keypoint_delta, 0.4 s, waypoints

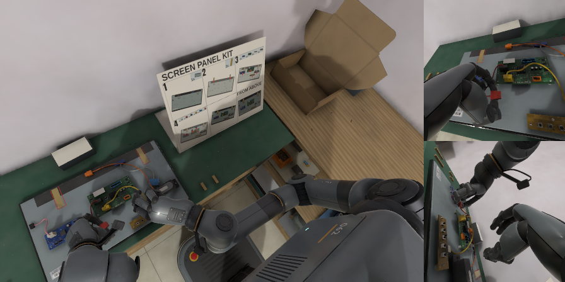R -65 621 111, -53 63 56, -81 -57 -13, 42, tips 16 18 124, 26 76 124, 6 76 125, -13 41 66. L -184 692 36, 26 96 13, 88 -18 -45, 5, tips 16 -30 108, 25 -59 109, 6 -45 63, -14 -42 56. Base. Camera 733, 16 89 43, 98 -18 0

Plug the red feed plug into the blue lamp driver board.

R500500500497497499504502500i500499501m500500500r500500500 L498476501491504497502501496t502493497i499507496m500500500r500500500 B500500500
